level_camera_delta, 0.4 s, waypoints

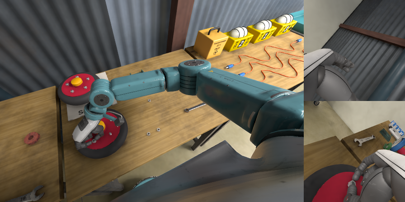R -221 480 161, 0 100 0, -80 0 -59, 2, tips 18 35 106, 20 62 107, 6 43 72. L -552 -96 73, -34 -2 94, 90 26 34, 96, tips 15 12 123, 21 -106 124, 4 -106 125. Base. Head -25 54. Camera 535, 0 81 59, 100 0 0

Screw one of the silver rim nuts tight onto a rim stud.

R501500500500576499498t500503498i499497499m500500500 L500500500 B500500500
